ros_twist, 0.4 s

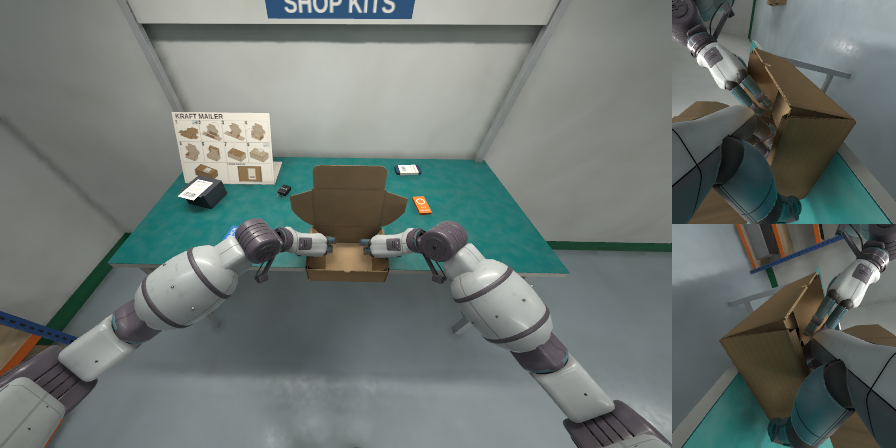R 642 -150 838, 63 -2 -78, 0 100 -3, 42, tips 21 28 153, 31 92 155, 6 88 155. L 645 73 851, 67 2 -74, 2 100 4, 47, tips 22 -26 153, 30 -97 154, 6 -89 154. Base. Head 0 48. Camera 188 0 1454, 67 0 -74, 0 -100 0

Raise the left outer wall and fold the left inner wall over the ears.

right_twist: {linear: {x: -0.010, y: -0.023, z: 0.011}, angular: {x: 0.00, y: -0.23, z: -0.03}}
right_gripper: {position: 0.040}
right_thumb: {thumb_x: 0.000, thumb_y: 0.000, thumb_z: 0.000}
right_index: {index_x: -0.004, index_y: -0.004, index_z: -0.001}
right_middle: {middle_x: 0.000, middle_y: 0.000, middle_z: 0.000}
left_twist: {linear: {x: -0.005, y: 0.025, z: -0.005}, angular: {x: -0.01, y: -0.16, z: -0.01}}
left_gripper: {position: 0.039}
left_thumb: {thumb_x: 0.000, thumb_y: -0.011, thumb_z: -0.002}
left_index: {index_x: 0.000, index_y: 0.010, index_z: 0.000}
left_middle: {middle_x: 0.000, middle_y: 0.002, middle_z: -0.001}
cmd_vel: {linear: {x: 0.000, y: 0.000}, angular: {z: 0.000}}
head: {pan: 0.00, tilt: 0.00}
